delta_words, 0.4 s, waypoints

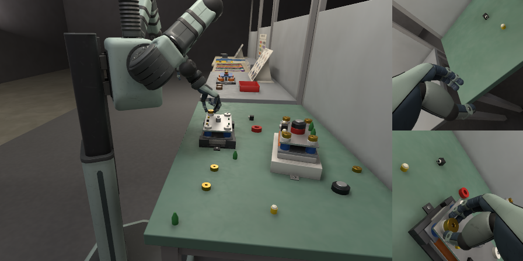R 64 306 1017, 0 100 0, 100 0 0, 22, tips 11 22 104, 21 55 106, 6 57 105, -8 36 47. L -64 232 1373, 1 100 0, -100 1 -3, 37, tips 12 -15 105, 20 -64 105, 5 -64 105, -8 -34 55. Base. Camera 1248, 0 37 93, 100 -1 0

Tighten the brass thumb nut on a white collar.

R down 1 near 1 ccw 24 open 7t500495500i500506500m500504499r500499501 L near 1 tipaway 0t500500500i500500500m500500500r500500499 B500500500
